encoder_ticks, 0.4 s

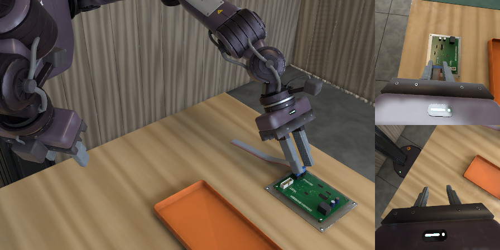R joints 133 19 -146 60 -80 80 0, 560 -204 159, -20 41 -89, 91 42 -1, 46. L joints 106 11 -124 41 -44 17 -57, 808 150 43, 58 -12 -81, -19 -98 0, 24. Torso joints 572. Camera 1022 -454 570, -52 62 -58, 76 65 0
3557,2259,390,2728,1132,2956,2053,46,3250,2171,635,2519,1542,2241,1405,24,572

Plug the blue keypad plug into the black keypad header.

3555,2255,386,2724,1135,2960,2053,46,3238,2167,633,2508,1547,2243,1403,0,572
